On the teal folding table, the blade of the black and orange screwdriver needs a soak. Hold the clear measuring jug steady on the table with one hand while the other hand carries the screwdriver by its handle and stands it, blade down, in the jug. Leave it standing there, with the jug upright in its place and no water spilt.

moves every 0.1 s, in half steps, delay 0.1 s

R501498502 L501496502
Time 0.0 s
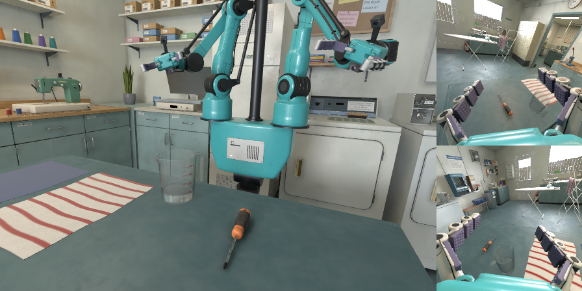C513 R449481455507511401406533497116e514410552 L569479398420512442443457570116e582409502

R501500502 L499500503
R501510502e497512499 L499510503e500512500
R499524503e500528500 L499524503e500528500
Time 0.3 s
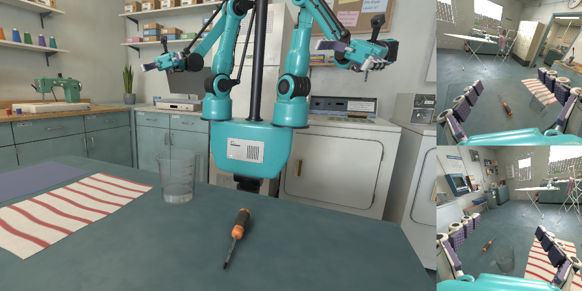C513 R450481454507511401406533497116e514411552 L569479398420512442443457570116e582409502

R499538503e500544500 L501538502e500544500
R499550503e494550496 L501550502e503550497
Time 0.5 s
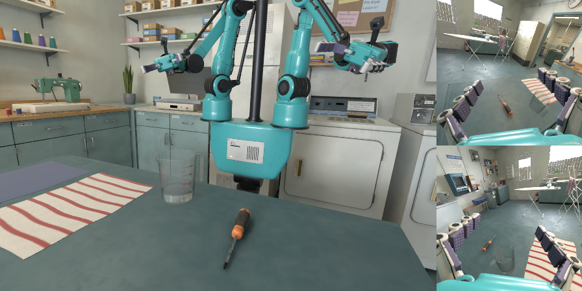C513 R450483454507511401406533497116e514412552 L569481398420512442443457570116e582410502

R502558504e484548492 L502558504e506554489
R501560502e481548490 L501560502e506552489
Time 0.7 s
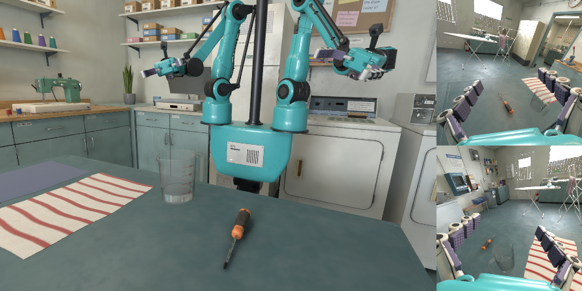C513 R449487454507511401406533497116e513416552 L569486398420512442443457570116e582415502

R499556503e487548495 L501554502e503552492
R501548502e500550500 L499546503e500552500
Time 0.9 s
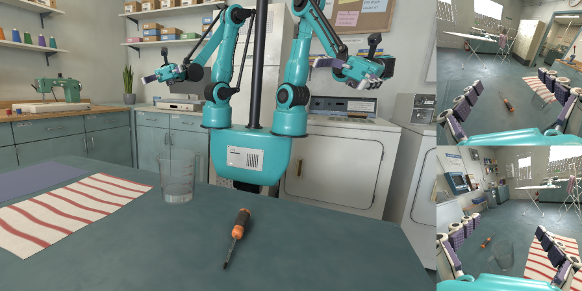C513 R449493455507511401406533497116e512420551 L569491398420512442443457570116e582419501

R499546503e503552501 L500546504e499550503
R502546504e503552501 L500546504e500552500
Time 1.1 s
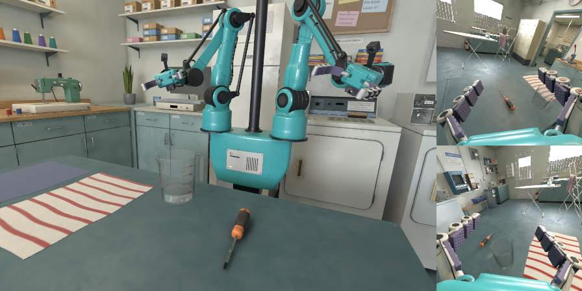C513 R449498454507511401406533497116e511425551 L569496398420512442443457570116e583424501

R501548502e500552500 L501548502e500552500
R501548502e500552500 L500548500e500552500
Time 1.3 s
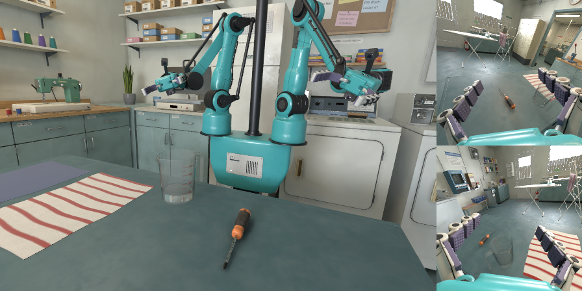C513 R449502455507511401406533497116e512429551 L569500398420512442443457570116e582428501

R499550503e495550498 L501550502e501552497
R499548503e499550498 L499548503e500552500
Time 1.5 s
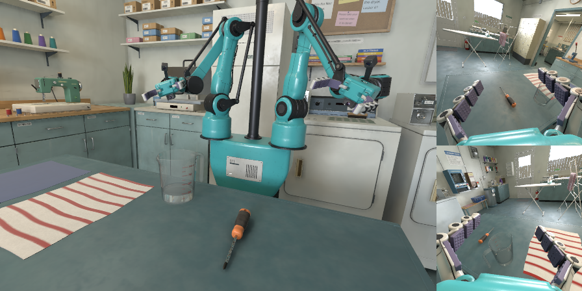C513 R449506454507511401406533497116e512434551 L569505398420512442443457570116e582433501

R499550503e497550499 L499548503e500552500
R501548502e503552501 L499546503e499552503
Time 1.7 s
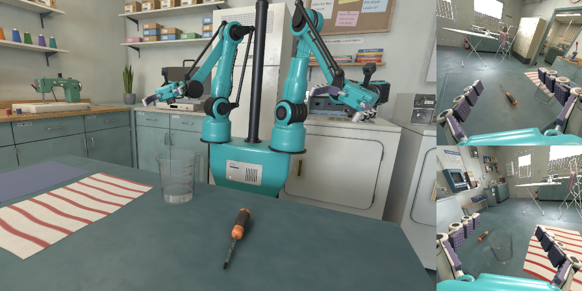C513 R449511455507511401406533497116e511438551 L569509398420512442443457570116e583437501

R501546502e505554502 L501546502e499552503
R501538502e516556508 L501540502e495552509
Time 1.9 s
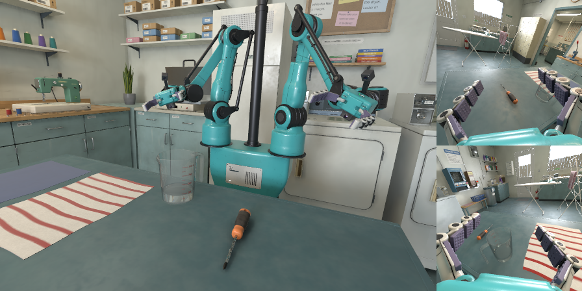C513 R449517455507511401406533497116e512445551 L569515398420512442443457570116e582444501

R501528502e519548510 L501528502e494542511
R502514504e513528505
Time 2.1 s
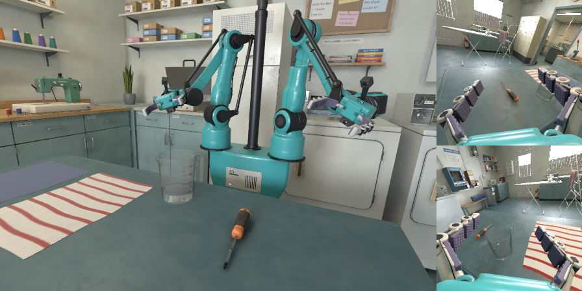C513 R449520454507511401406533497116e514450552 L569519398420512442443457570116e582448502

Re503510501
hold
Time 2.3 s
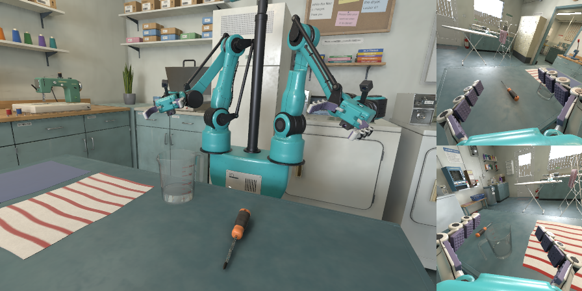C513 R450521454507511401406533497116e514451553 L569520398420512442443457570116e581449503

hold
R498514494499490503500 L485514500501500493460
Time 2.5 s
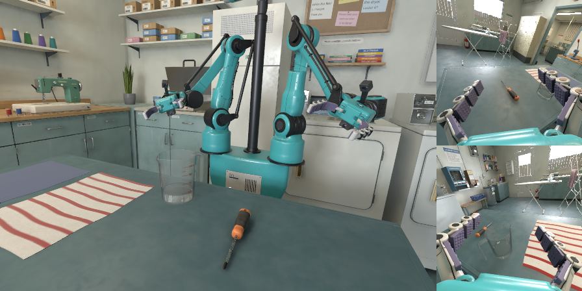C513 R450521455507511401406533497116e514451552 L569520398420512442443457570116e581449503

R497528486499480507500 L469528498505498485460
R489546474496466512500 L447546491507498474460
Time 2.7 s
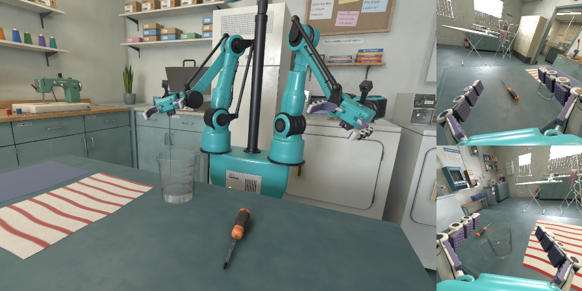C513 R450522454508511401406533496116e513451552 L569520398420513442442458570116e581449503

R485558467497456514500 L434558486508496467462
R481566464496448517500 L430566481510496461500
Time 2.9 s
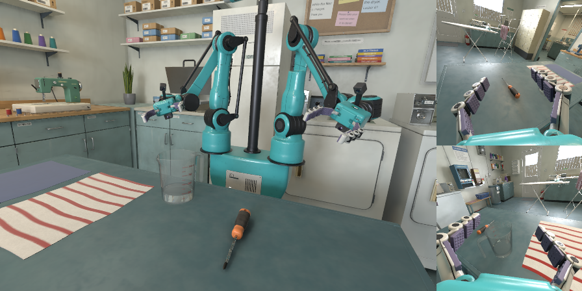C513 R449527452519510402405529485116e491449541 L563525396422522442438461568069e580449505

R478570462497444519500 L427572480513496458500
R477572460496442521500 L424574479513496458500
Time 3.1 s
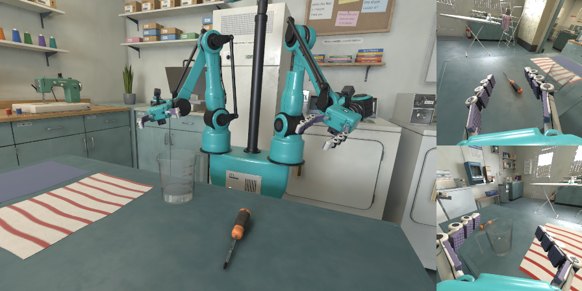C513 R447531449529510405407525474116e483451537 L558530395424529441434465567069e579449506

R479576459496442521500 L423576480512496456500
R486582460496442521500 L419578481512496456500
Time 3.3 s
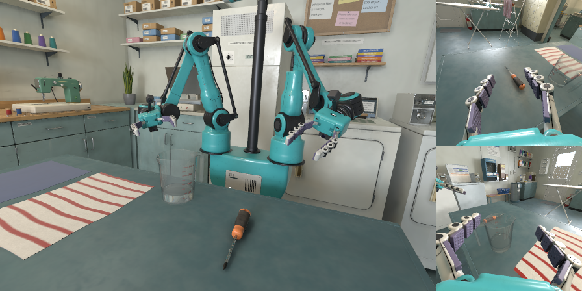C513 R445537445544511411411519458116e469455529 L552537393430541442430471565069e579449507

R495586461496442521500 L416578485512496456500
R505588464498446520500 L410580491512496456500
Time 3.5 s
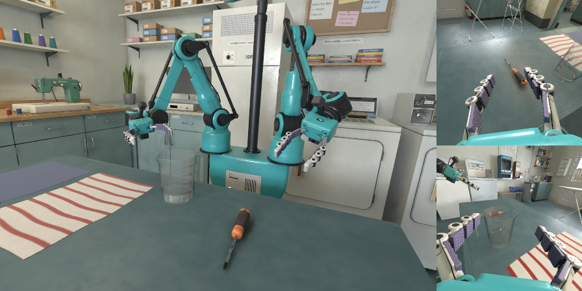C513 R444545442559513420419513443116e458462522 L545544391436552443426478563069e579449506

R515590468497450519500 L407580499511496459500
R524582473498458516500 L412572508509496464500
